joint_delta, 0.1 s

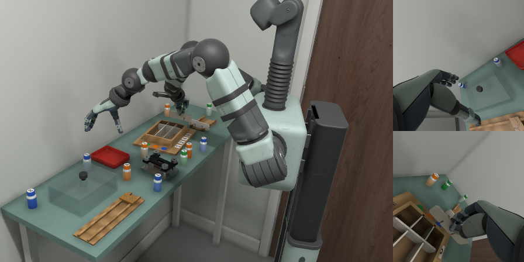R joints 123 -4 -37 103 14 -24 81, 414 -521 111, -5 -13 -99, -26 -96 14, 0, tips 13 33 104, 20 44 106, 5 44 105, -8 34 49. L joints 151 -6 33 93 30 -21 8, 561 29 271, 0 0 -100, -100 0 0, 81, tips 13 10 103, 18 -89 104, 3 -89 105, -11 -90 102. Torso joints 749. Base. Camera 157 1059 825, 10 -89 -45, -99 -15 8

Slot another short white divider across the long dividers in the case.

R497448529480494457532500t501510497i499495498m499495498r500500500 L501500500498500498499500 T499 B500500500
